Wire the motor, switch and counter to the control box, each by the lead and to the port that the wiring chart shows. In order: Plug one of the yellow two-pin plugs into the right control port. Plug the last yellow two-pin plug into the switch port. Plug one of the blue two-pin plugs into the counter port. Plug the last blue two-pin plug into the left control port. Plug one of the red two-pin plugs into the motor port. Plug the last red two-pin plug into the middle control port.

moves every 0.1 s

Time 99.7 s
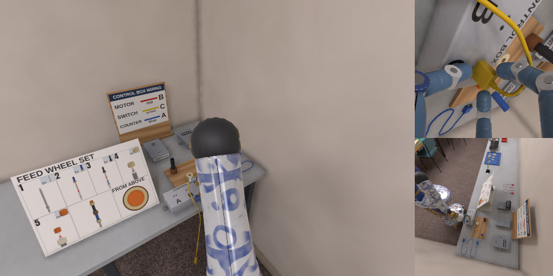C534 R493670406463574556459433562032t500477645i521512646m478512647e505557327 E467535

Ri502501501
hold
hold
Ri501501501
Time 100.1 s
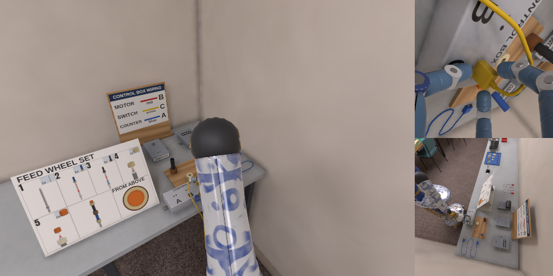C534 R493670406463574556459433562033t500477645i522512646m478512647e505557327 E467535

hold
hold
hold
hold
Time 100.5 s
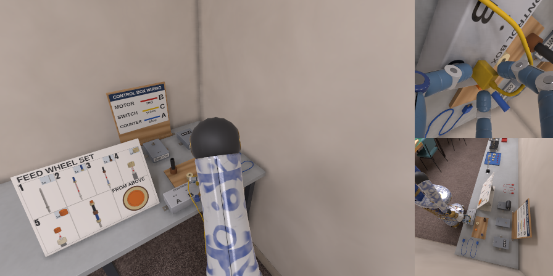C534 R493670406463574556459433562033t500477645i522513647m478512647e505557327 E467535

hold
hold
Rt500477505
hold
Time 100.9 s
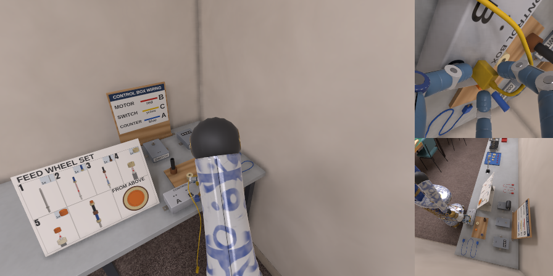C534 R493670406463574556459433562033t500477645i522513647m478512647e505557327 E467535

hold
Ri500501500
hold
hold
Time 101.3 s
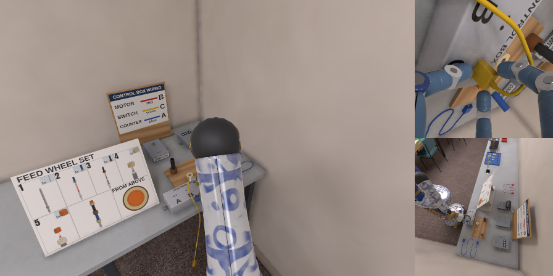C534 R493670406463574556459433562033t500477645i522513647m478512647e505557327 E467535

hold
hold
Ri500499500
Ri500499500
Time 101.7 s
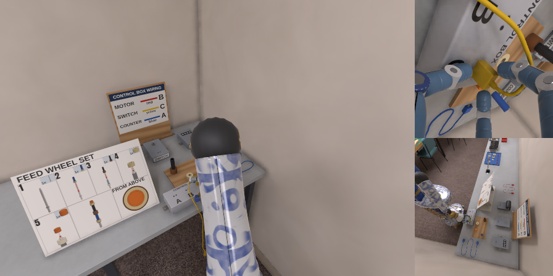C534 R493671406463574556459433562033t500477645i522513647m478512647e505557327 E467535

hold
Ri500501500
hold
hold
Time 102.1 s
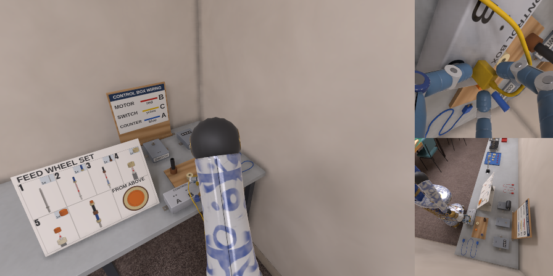C534 R493670406463574556459433562032t500477645i521512647m478512647e505557327 E467535

hold
hold
Ri501501500
hold
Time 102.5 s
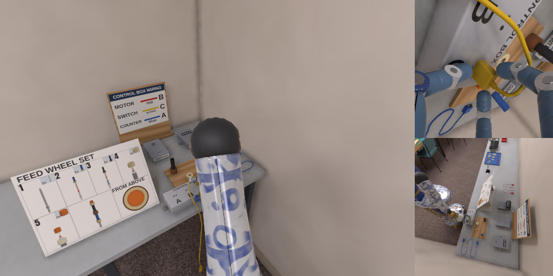C534 R493670406463574556459433562032t500477645i521512646m478512647e505557327 E467535

hold
hold
Ri501501501
hold
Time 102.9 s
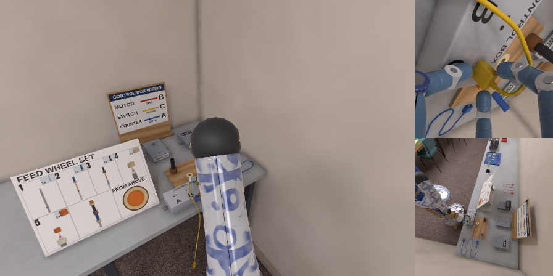C534 R493670406463574556459433562032t500477645i521512646m478512647e505557327 E467535

hold
Ri501501500
hold
hold
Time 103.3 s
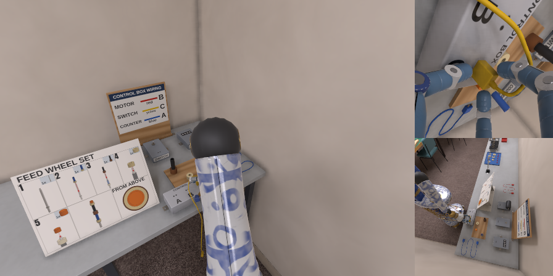C534 R493670406463574556459433562033t500477645i522513647m478512647e505557327 E467535

hold
hold
hold
hold
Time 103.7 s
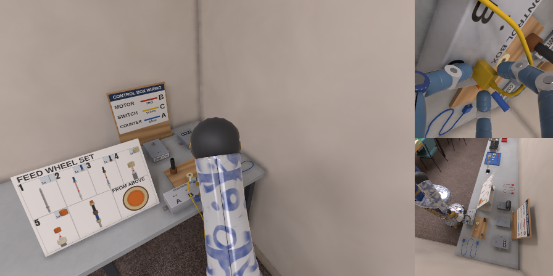C534 R493670406463574556459433562033t500477645i522513647m478512647e505557327 E467535

hold
hold
hold
hold
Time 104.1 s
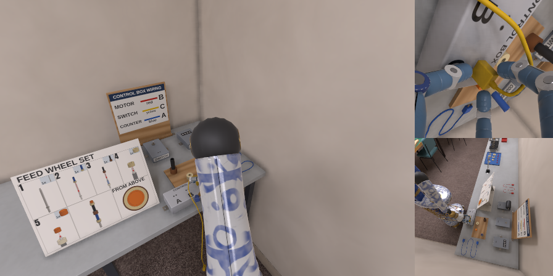C534 R493671406463574556459433562033t500477645i522513647m478512647e505557327 E467535

hold
hold
hold
hold
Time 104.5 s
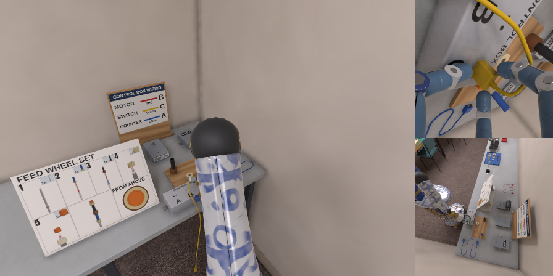C534 R493671406463574556459433562033t500477645i522513647m478512647e505557327 E467535

hold
hold
hold
hold
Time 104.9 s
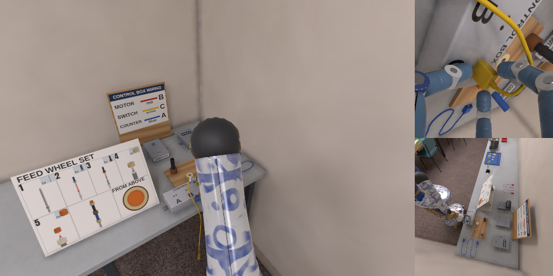C534 R493670406463574556459433562033t500477645i522513647m478512647e505557327 E467535

Ri501500500
hold
hold
Ri500501500
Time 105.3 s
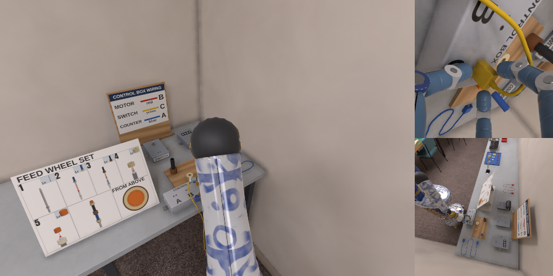C534 R493670406463574556459433562033t500477645i522512647m478512647e505557327 E467535

hold
hold
hold
hold
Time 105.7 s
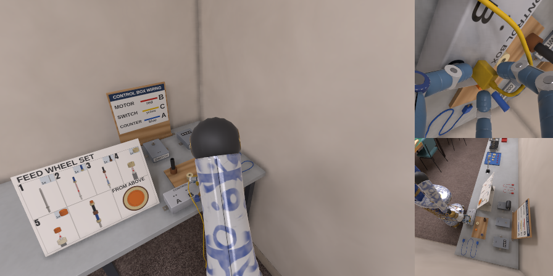C534 R493670406463574556459433562032t500477645i521513646m478512647e505557327 E467535

hold
hold
hold
hold
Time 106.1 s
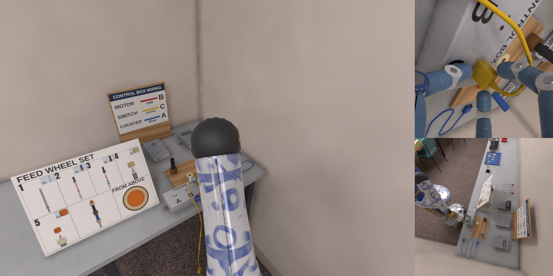C534 R493670406463574556459433562032t500477645i521513646m478512647e505557327 E467535

hold
hold
hold
hold
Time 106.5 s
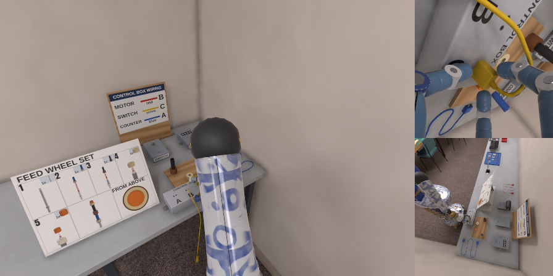C534 R493670406463574556459433562032t500477645i521513646m478512647e505557327 E467535

hold
hold
hold
hold
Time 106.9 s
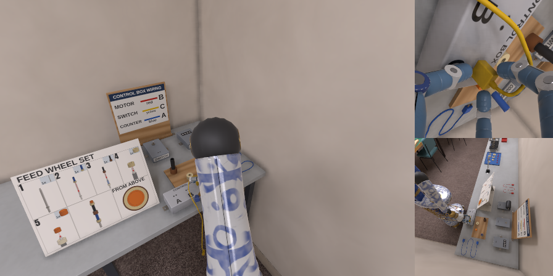C534 R493670406463574556459433562032t500477645i521513646m478512647e505557327 E467535

hold
hold
Ri501500501
hold
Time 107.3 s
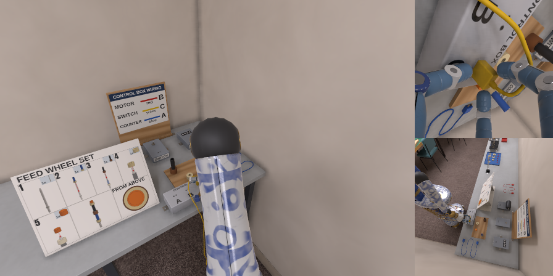C534 R493670406463574556459433562032t500477645i522513647m478512647e505557327 E467535

hold
hold
hold
Ri500501500
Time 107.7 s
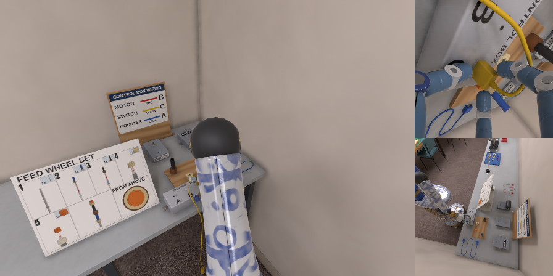C534 R493670406463574556459433562033t500477645i522512647m478512647e505557327 E467535

hold
Ri500501499
hold
hold
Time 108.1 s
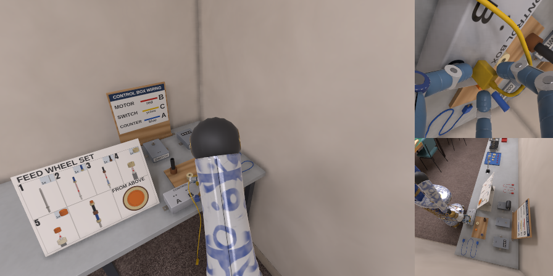C534 R493670406463574556459433562032t500477645i521512646m478512647e505557327 E467535

Ri501501500
hold
hold
hold
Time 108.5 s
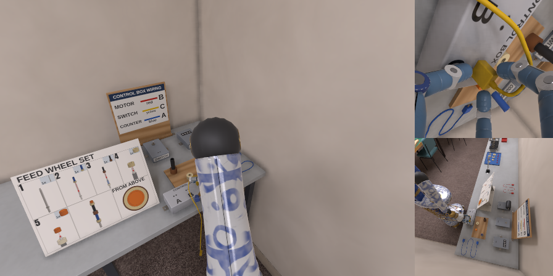C534 R493670406463574556459433562032t500477645i521512646m478512647e505557327 E467535

Ri501501501
hold
hold
hold
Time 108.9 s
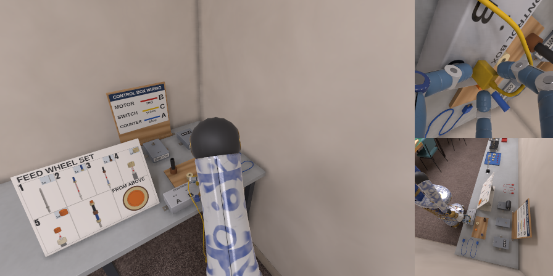C534 R493670406463574556459433562033t500477645i522513647m478512647e505557327 E467535

Ri501501500
hold
hold
hold
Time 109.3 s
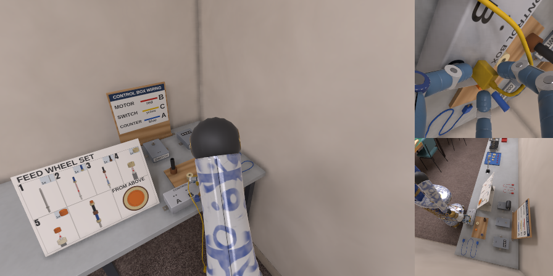C534 R493670406463574556459433562033t500477645i522513647m478512647e505557327 E467535

hold
hold
hold
hold
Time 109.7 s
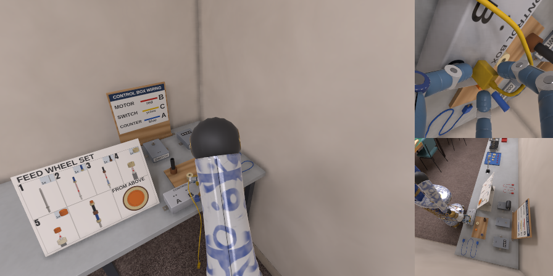C534 R493670406463574556459433562033t500477645i522513647m478512647e505557327 E467535

hold
hold
hold
Ri500501500
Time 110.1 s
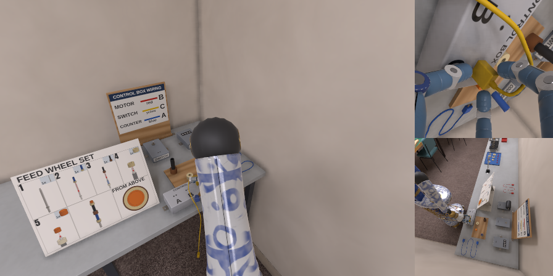C534 R493671406463574556459433562033t500477645i522513647m478512647e505557327 E467535

Ri500501500
Ri500500501
Ri500500501
hold
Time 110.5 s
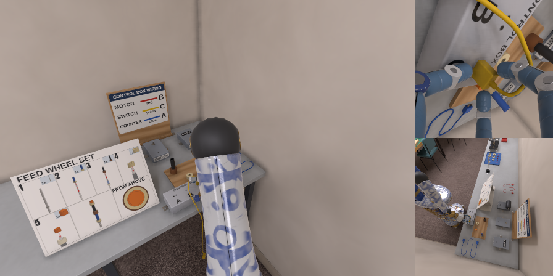C534 R493670406463574556459433562033t500477645i522513647m478512647e505557327 E467535

Ri500500499
hold
hold
Ri501501500
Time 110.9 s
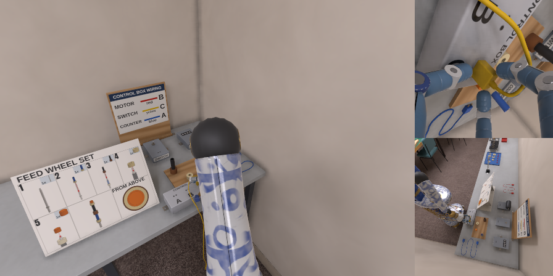C534 R493670406463574556459433562032t500477645i521512646m478512647e505557327 E467535

hold
hold
Ri502501501
hold
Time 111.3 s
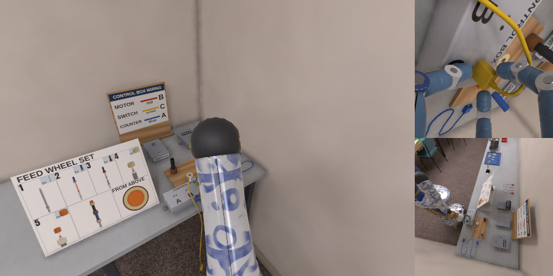C534 R493670406463574556459433562032t500477645i521512646m478512647e505557327 E467535

hold
hold
hold
hold
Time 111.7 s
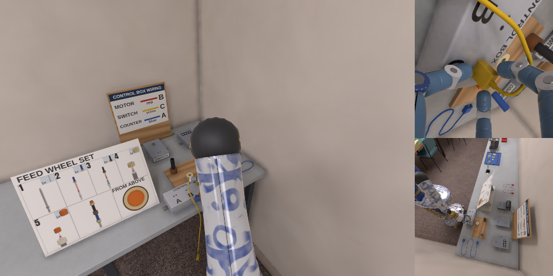C534 R493670406463574556459433562033t500477645i522512647m478512647e505557327 E467535

hold
hold
Ri500501500
hold
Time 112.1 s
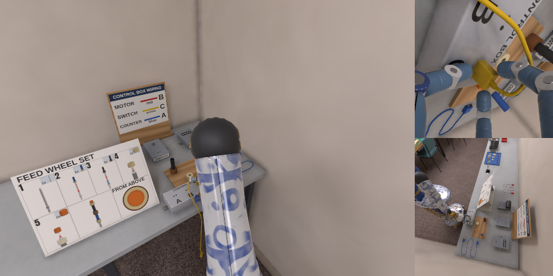C534 R493670406463574556459433562033t500477645i522512647m478512647e505557327 E467535

hold
hold
hold
hold
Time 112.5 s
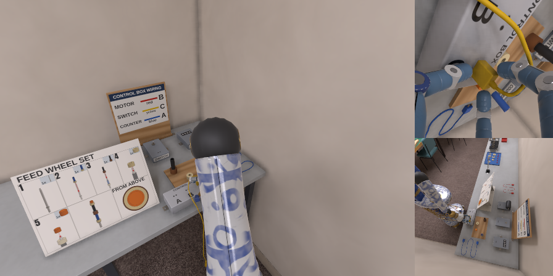C534 R493670406463574556459433562033t500477645i522513647m478512647e505557327 E467535

hold
hold
hold
hold
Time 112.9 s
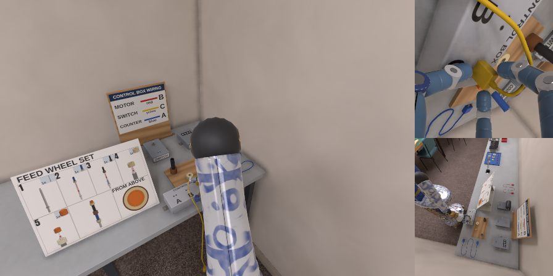C534 R493671406463574556459433562033t500477645i522513647m478512647e505557327 E467535

hold
hold
hold
hold
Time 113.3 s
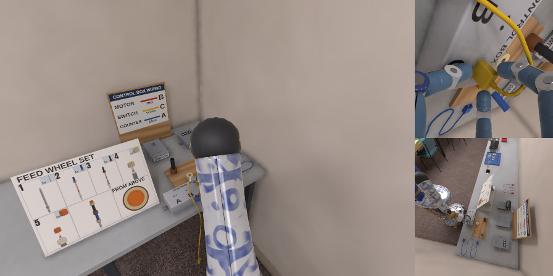C534 R493670406463574556459433562033t500477645i522513647m478512647e505557327 E467535

hold
hold
hold
hold
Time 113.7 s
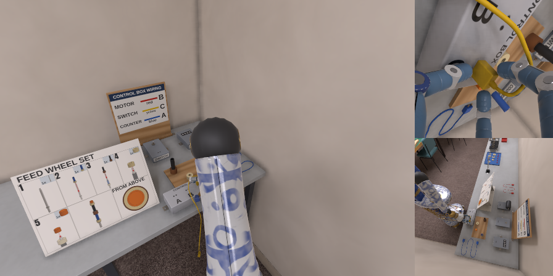C534 R493670406463574556459433562033t500477645i522513647m478512647e505557327 E467535

Ri501500500
hold
hold
hold
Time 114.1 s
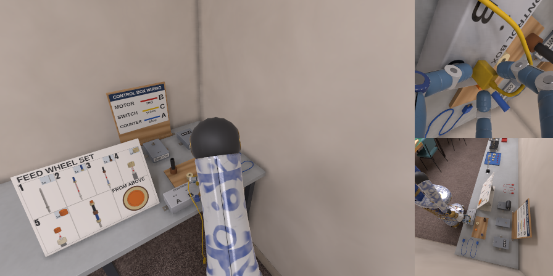C534 R493670406463574556459433562032t500477645i522512647m478512647e505557327 E467535

hold
Ri500501500
hold
hold
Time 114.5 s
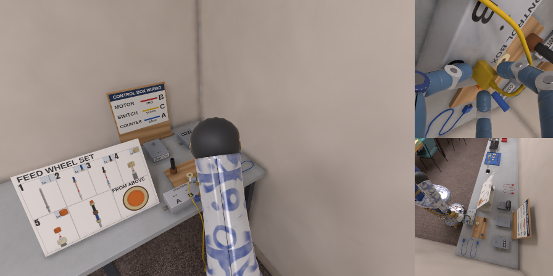C534 R493670406463574556459433562032t500477645i522512646m478512647e505557327 E467535

hold
hold
hold
hold
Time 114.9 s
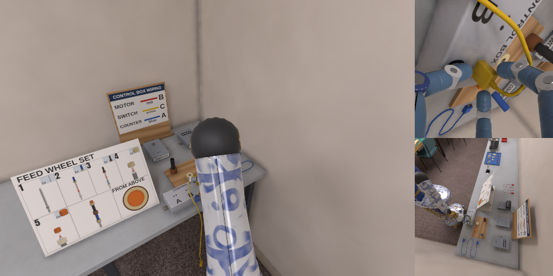C534 R493670406463574556459433562032t500477645i521512646m478512647e505557327 E467535

hold
hold
hold
hold
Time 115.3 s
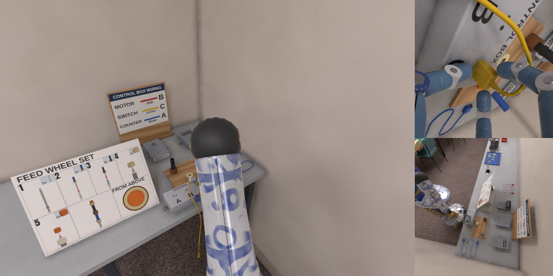C534 R493670406463574556459433562032t500477645i521512646m478512647e505557327 E467535

Ri501501501
hold
hold
hold
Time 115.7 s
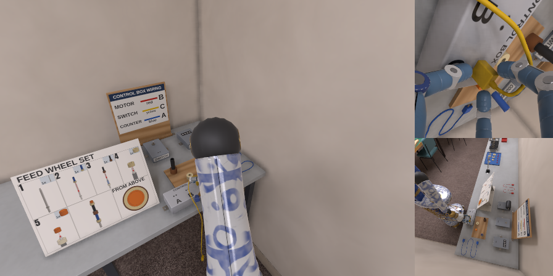C534 R493670406463574556459433562033t500477645i522513647m478512647e505557327 E467535

hold
Rt500478505
hold
hold
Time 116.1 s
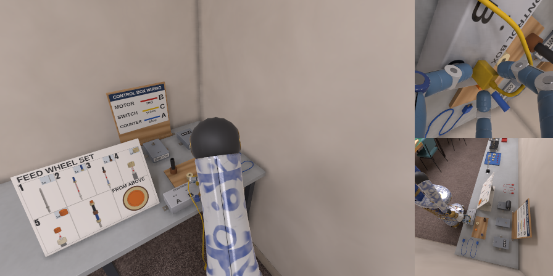C534 R493671406463574556459433562033t500477645i522513647m478512647e505557327 E467535

Ri500500499
hold
hold
hold
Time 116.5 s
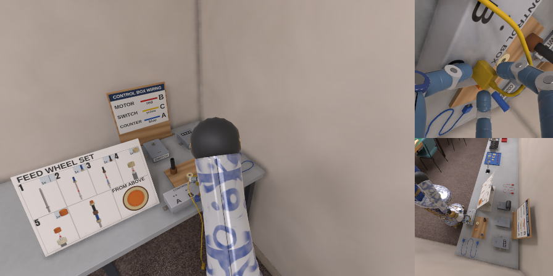C534 R493671406463574556459433562032t500477645i521512646m478512647e505557327 E467535

hold
hold
hold
Ri501501501
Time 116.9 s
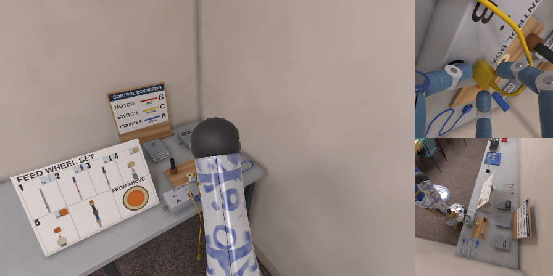C534 R493671406463574556459433562032t500477645i521512646m478512647e505557327 E467535

hold
hold
hold
Rt500477505
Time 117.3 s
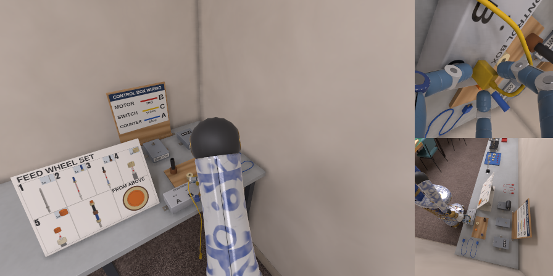C534 R493671406463574556459433562033t500477645i522512647m478512647e505557327 E467535

hold
hold
hold
hold
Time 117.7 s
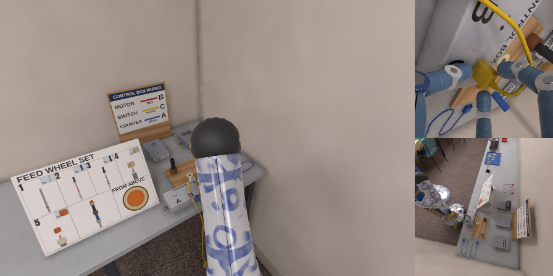C534 R493671406463574556459433562033t500477645i522512647m478512647e505557327 E467535

hold
hold
hold
hold
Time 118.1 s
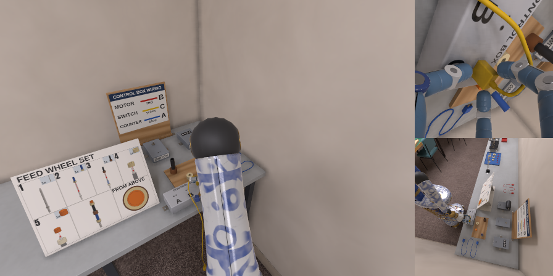C534 R493671406463574556459433562033t500477645i522512647m478512647e505557327 E467535

hold
hold
hold
hold
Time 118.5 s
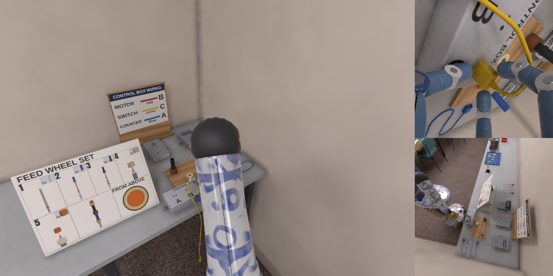C534 R493671406463574556459433562033t500477645i522512647m478512647e505557327 E467535

Ri500501500
hold
hold
hold
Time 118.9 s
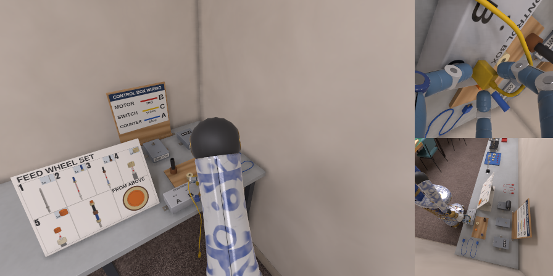C534 R493671406463574556459433562033t500477645i522513647m478512647e505557327 E467535

hold
hold
hold
hold
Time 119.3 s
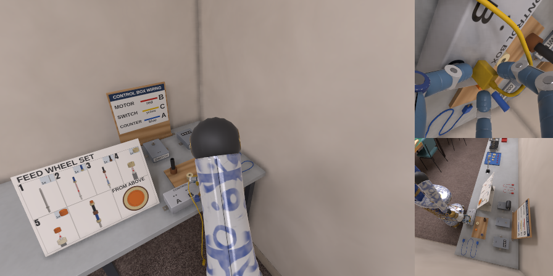C534 R493671406463574556459433562033t500477645i521513647m478512647e505557327 E467535

hold
Ri501500500
hold
hold
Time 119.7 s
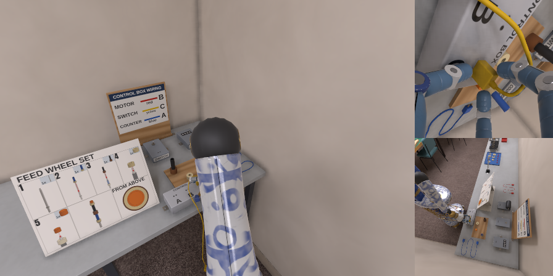C534 R493670406463574556459433562032t500477645i522512647m478512647e505557327 E467535

hold
hold
hold
hold
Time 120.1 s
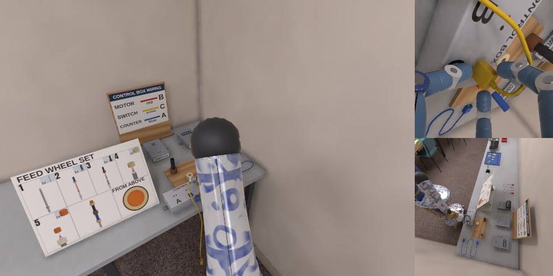C534 R493671406463574556459433562032t500477645i522512647m478512647e505557327 E467535

hold
hold
hold
hold
